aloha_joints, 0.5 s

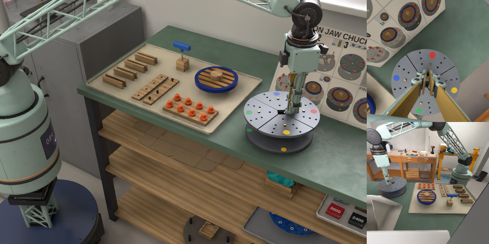R joints 4 54 57 0 68 168, 1036 -78 119, 1 0 -100, 13 -99 0, 8. Torso joints 57. Base. Camera 779 -1314 1025, -7 78 -62, 100 6 -4
[0.076, 0.946, 1.003, -0.004, 1.188, 2.938, 0.05, 0.057, 0.000, 0.000, 0.000]

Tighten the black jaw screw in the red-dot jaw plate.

[0.076, 0.945, 1.005, -0.003, 1.185, 2.937, 0.13, 0.057, 0.000, 0.000, 0.000]
